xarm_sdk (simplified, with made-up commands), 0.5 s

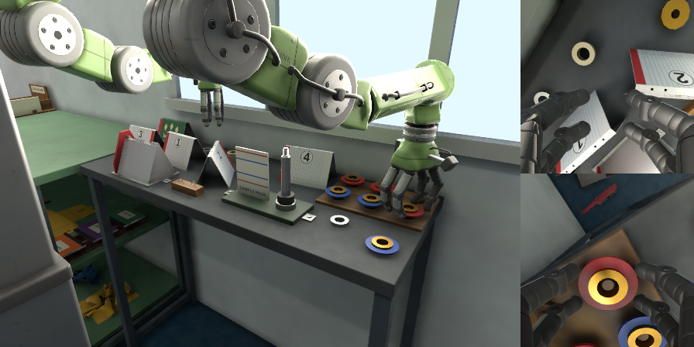R 548 -299 24, 0 -1 -100, -90 44 0, 52, tips 19 -34 146, 18 35 146, -18 35 147, -18 -34 147. L 527 280 136, 0 0 -100, -76 -65 0, 34, tips 18 25 147, 18 -25 146, -18 -25 146, -18 25 146. Base. Camera -160 -495 384, 70 61 -38, 65 -76 -3
right.set_servo_cartesian([547.7, -298.6, 24.2, -179.8, -0.3, -116.2])
right.set_gripper_position(353)
right.move_thumb(18.8, -33.7, 146.4)
right.move_index(18.4, 34.7, 146.4)
right.move_middle(-18.4, 34.6, 146.9)
right.move_ring(-18.4, -34.1, 146.9)
left.set_servo_cartesian([527.4, 279.8, 135.6, 180.0, -0.1, -49.2])
left.set_gripper_position(230)
left.move_thumb(18.4, 25.3, 146.6)
left.move_index(18.4, -24.8, 146.4)
left.move_middle(-18.4, -24.8, 146.4)
left.move_ring(-18.4, 24.8, 146.4)
base.move(0.0, 0.0, 0.0)

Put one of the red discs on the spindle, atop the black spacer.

right.set_servo_cartesian([547.0, -299.1, 21.0, -179.7, -0.3, -116.2])
right.set_gripper_position(223)
right.move_thumb(18.6, -25.5, 145.8)
right.move_index(18.4, 24.3, 145.7)
right.move_middle(-18.4, 22.5, 145.2)
right.move_ring(-18.4, -22.7, 145.2)
left.set_servo_cartesian([526.9, 280.1, 135.7, 180.0, -0.1, -49.2])
left.set_gripper_position(233)
left.move_thumb(18.4, 25.3, 146.7)
left.move_index(18.4, -24.9, 146.9)
left.move_middle(-18.4, -24.9, 146.9)
left.move_ring(-18.4, 24.9, 146.9)
base.move(0.1, 0.0, 0.0)
